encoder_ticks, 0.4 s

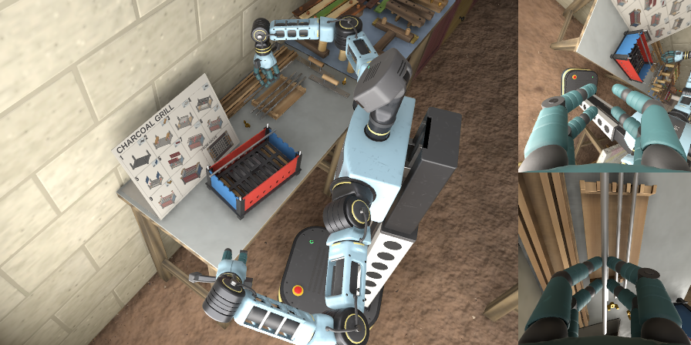R joints 89 65 -96 79 -82 92 35, 469 -414 886, -19 9 -98, -91 36 21, 2, tips 19 -9 130, 19 9 130, -19 9 131, -19 -9 130. L joints 124 109 -92 102 -51 112 -67, 301 432 1101, 12 -63 -77, 14 -75 64, 20, tips 19 18 131, 19 -18 131, -19 -18 131, -19 18 131. Torso joints 661. Base. Camera 142 840 2157, 15 -54 -83, -95 -31 3
3057,2793,951,2942,1119,3093,2441,2,19,-9,130,19,9,130,-19,9,131,-19,-9,130,3456,3289,1002,3207,1462,3322,1285,20,19,18,131,19,-18,131,-19,-18,131,-19,18,131,661,0,0,2048

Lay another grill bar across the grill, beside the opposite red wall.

3101,2735,975,3098,1167,3122,2685,0,19,3,125,19,-9,121,-19,-10,120,-19,10,121,3456,3290,1001,3208,1462,3321,1284,20,19,18,131,19,-18,131,-19,-18,131,-19,18,131,661,0,0,2048
